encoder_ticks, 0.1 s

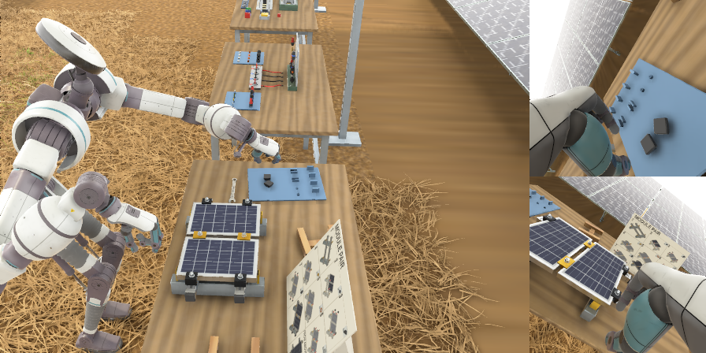R joints 1 57 58 134 73 -93 15, 443 -532 213, 0 0 -100, 100 -1 0, 23, tips 21 28 153, 22 89 155, 9 54 93. L joints 89 28 -61 101 19 -107 39, 800 136 108, -1 49 -87, -100 -1 0, 25, tips 21 -26 153, 22 -90 154, 9 -54 93. Torso joints 432. Base. Camera 801 -1632 1232, 0 83 -56, 100 2 2
2059,2696,2703,3572,2876,994,2216,23,21,28,153,22,89,155,9,54,93,3064,2369,1351,3203,2265,828,2486,25,21,-26,153,22,-90,154,9,-54,93,432,0,0,2048

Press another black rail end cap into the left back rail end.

2059,2695,2704,3572,2876,995,2214,23,21,28,153,22,89,155,9,54,92,3043,2371,1337,3197,2241,850,2499,26,21,-26,153,22,-90,154,8,-54,93,433,0,0,2048
